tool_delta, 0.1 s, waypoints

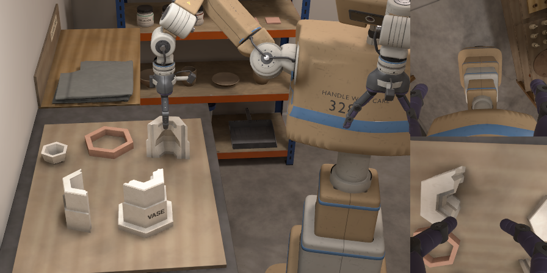R -104 937 1551, 0 100 0, 9 0 -100, 54, tips 0 -36 146, 0 35 147. L 414 771 1249, 0 100 0, -99 0 17, 126, tips 0 75 146, 0 -74 147. Base. Camera 1122, 1 54 84, 100 -1 0

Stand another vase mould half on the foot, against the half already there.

R513427518501500517501t500500500i500500499 L500500500500500500500 B500500500
